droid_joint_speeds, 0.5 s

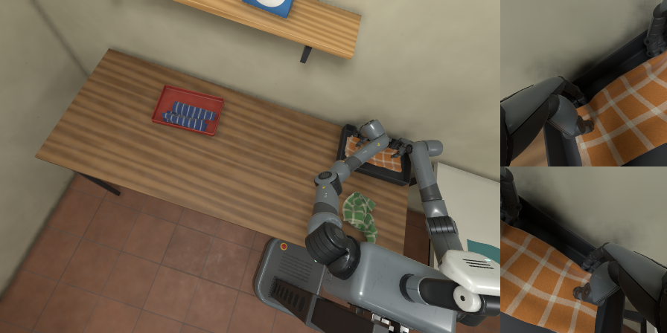R joints 54 16 -32 48 36 -67 24, 734 -132 33, -23 7 -97, 97 8 -23, 32, tips 17 23 123, 26 70 125, 6 74 124, -13 40 67. L joints 54 10 -34 52 27 -70 42, 717 62 34, -23 -12 -97, -97 -8 24, 30, tips 17 -24 124, 26 -70 125, 6 -71 124, -13 -41 66. Torso joints 705. Base. Camera -58 499 1146, 35 2 -94, 37 -92 11

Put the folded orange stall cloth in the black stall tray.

[-0.04, 0.02, 0.00, 0.08, -0.05, 0.06, 0.03, 0.68, 0.000, 0.000, 0.000, 0.000, 0.000, 0.000, 0.000, -0.005, 0.000, 0.000, 0.000, 0.000, -0.04, 0.03, -0.01, 0.08, -0.07, 0.05, 0.03, 0.69, 0.000, 0.000, 0.000, 0.000, 0.000, 0.000, 0.000, 0.000, 0.000, 0.000, 0.000, 0.000, 0.000, 0.000, 0.000, 0.000]
